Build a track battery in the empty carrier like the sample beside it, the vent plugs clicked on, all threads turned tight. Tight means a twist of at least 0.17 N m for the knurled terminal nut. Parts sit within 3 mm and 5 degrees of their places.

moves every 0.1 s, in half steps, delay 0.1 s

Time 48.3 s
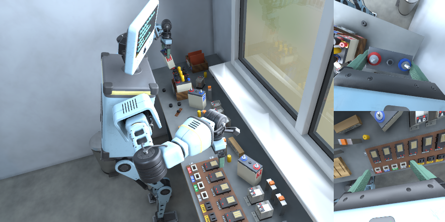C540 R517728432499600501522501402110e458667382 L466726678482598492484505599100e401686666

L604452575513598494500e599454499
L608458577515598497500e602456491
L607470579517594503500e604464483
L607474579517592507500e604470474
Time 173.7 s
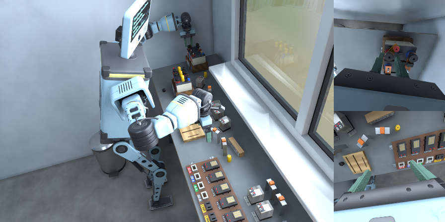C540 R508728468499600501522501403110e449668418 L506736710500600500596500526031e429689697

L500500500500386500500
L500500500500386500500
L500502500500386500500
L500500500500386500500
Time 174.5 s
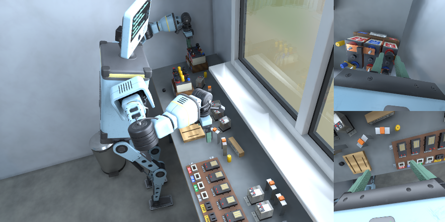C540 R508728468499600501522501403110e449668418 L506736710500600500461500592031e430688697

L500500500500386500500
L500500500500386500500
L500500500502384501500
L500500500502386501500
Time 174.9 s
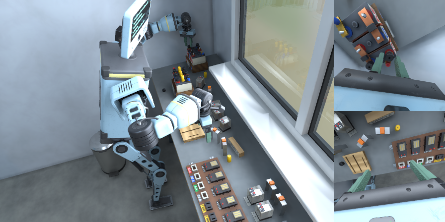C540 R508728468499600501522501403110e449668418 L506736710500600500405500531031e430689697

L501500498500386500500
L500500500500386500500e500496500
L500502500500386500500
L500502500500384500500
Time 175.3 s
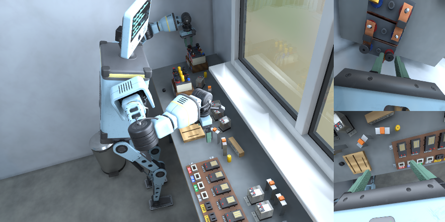C540 R509728468499600501522501403110e449668418 L506736710500600500414500449031e430688697

L500504500500386500500
L500502500500386500500
L500500500500406500469
L500500500500452500500
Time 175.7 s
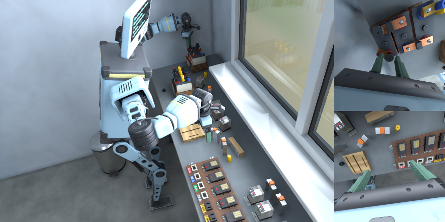C540 R509728468499600501522501403110e449668418 L506736710500600500477499403025e430689697

L500500500500488500500
hold
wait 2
L498500499500546500500
L498500499500594500500e497494501
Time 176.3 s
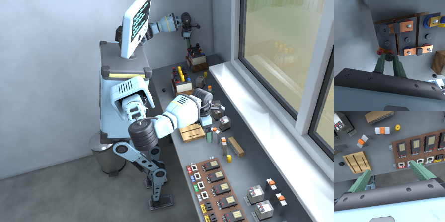C540 R508728468499600501522501403110e449668418 L506736710500600500478500402022e430689697

L498500499500614500500
L500500500500614500500
L500500500500614500500
L500500500500616500500
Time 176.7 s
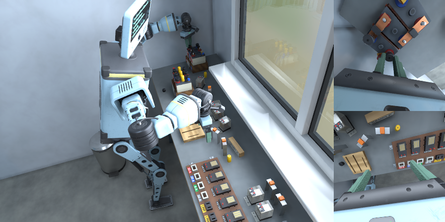C540 R509728468499600501522501403110e449668418 L506736710500600500413500450022e430689697

L500500500500616500500
L500500500500614500500
L500500500500614500500
L500500500500614500500e502492501
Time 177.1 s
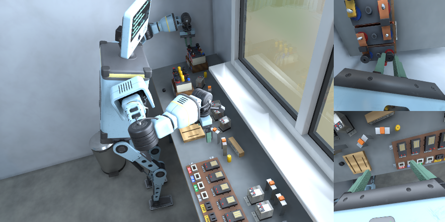C540 R508728468499600501522501403110e449668418 L506736710500600500406500533022e430689697

L500500500500614500500
L500500500500614500500
L500500500500614500500
L500500500500612500500
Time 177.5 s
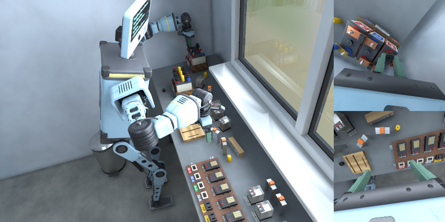C540 R508728468499600501522501403110e449668418 L506736710500600500453500588022e429688697

L500500500500614500500
L500502500500614500500
L500502500500616500500
L500502500500614500500
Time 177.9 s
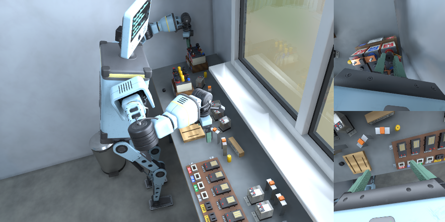C540 R508728468499600501522501403110e449668418 L506736710501600500545500589022e429689697

L500502500500614500500e497494501
L500502500500614500500
L500502500500614500500
L500502500500614500500
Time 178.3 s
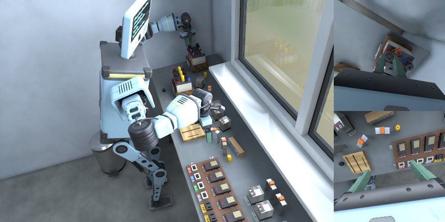C540 R508728468499600501522501403110e449668418 L506736710500600499597500525022e430688697

L500502500500614500500
L500502500500614500500
L500502500500614500500
L498502499500614500500
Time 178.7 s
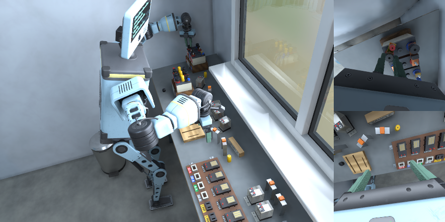C540 R508728468499600501522501403110e449668418 L506736710500600499583500444022e430689697

L498502499500614500510e497494501
L500502500500582500509
L500500500500536500500
hold
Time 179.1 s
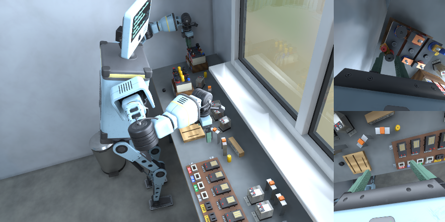C540 R508728468499600501522501403110e449668418 L506737710500600500529500404031e430688697

L501498498500498500500
L501498498500472500500
L500496500500436500500
L499498502500412500500
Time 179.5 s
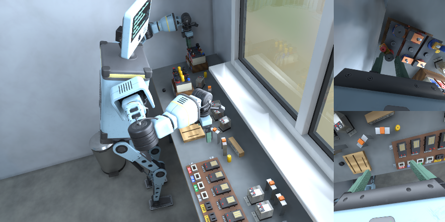C540 R509728468499600501522501403110e449668418 L506736710500600500541500409031e430688697

L500502500500406500500
L500504500500408500500
L500502500500410500469
L500502500500436500500
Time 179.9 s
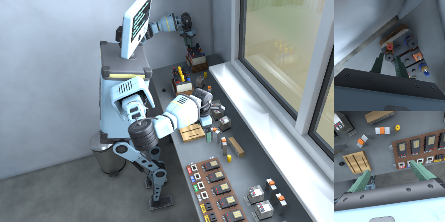C540 R508728468499600501522501403110e449668418 L506736710500600499590500456031e430689697

L500500500500470500500
hold
hold
hold
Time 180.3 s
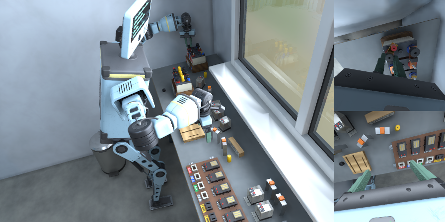C540 R508728468499600501522501403110e449668418 L506736710500600499597500476022e430689697

L500502500500540500500
L500502500500578500500
L500502500500592500500e496494500
L500502500500592500500
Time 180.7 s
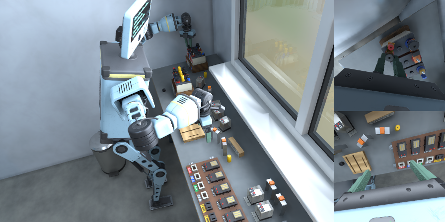C540 R508728468499600501522501403110e449668418 L506736710500600500576500435022e430688697

L500502500500592500500
L500502500500586500500
L500502500500554500500
L500502500500520500500
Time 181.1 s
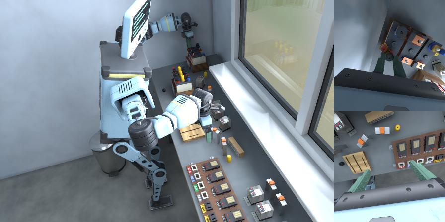C540 R508728468499600501522501403110e449668418 L506736710500600500530500404022e430688697

hold
hold
L501502498500500500510
L501502498500500500509
hold
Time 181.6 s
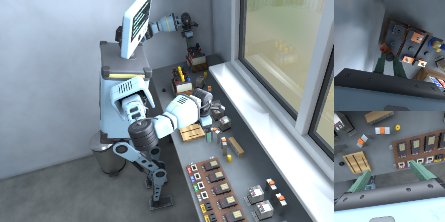C540 R508728468499600501522501403110e449668418 L506737710500600500528500404031e430688697

hold
L499498502500492500500
L499496502500454500500
L500496500500416500500
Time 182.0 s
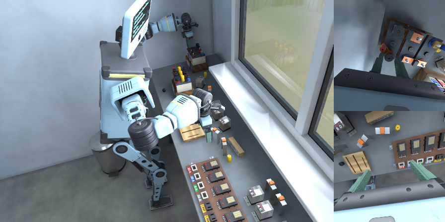C540 R508728468499600501522501403110e449668418 L506736710500600500534500406031e430688697

L500498500500396500500
L500500500500400500500
L500500500500436500500
hold
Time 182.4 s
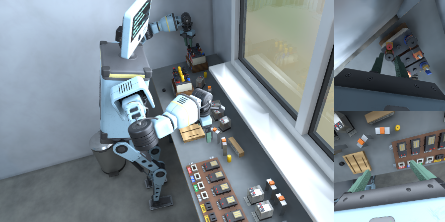C540 R509728468499600501522501403110e449668418 L505736710500600499587500450031e430689697

hold
hold
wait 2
L500502500500494500500
L500508500500462500500e497496501
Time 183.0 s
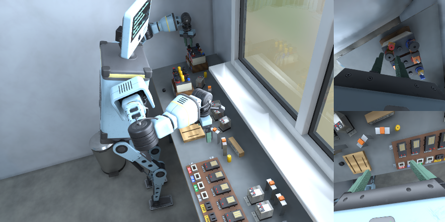C540 R508728468499600501522501403110e449668418 L506736710500600499589500454031e430689697

L502514501501428498500
L500510500500408500500
L500504500500400500500
L500500500500398500500
